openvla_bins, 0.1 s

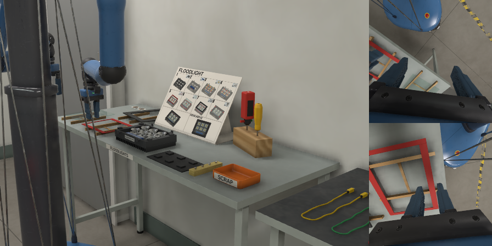R -412 -33 2010, 0 97 25, -77 16 -62, 29. L -602 -142 1995, 0 97 26, -94 -9 34, 94. Base. Camera 557, 0 -97 -26

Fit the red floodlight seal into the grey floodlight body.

128 133 129 128 128 128 80 128 128 128 128 128 128 255 128 128 128
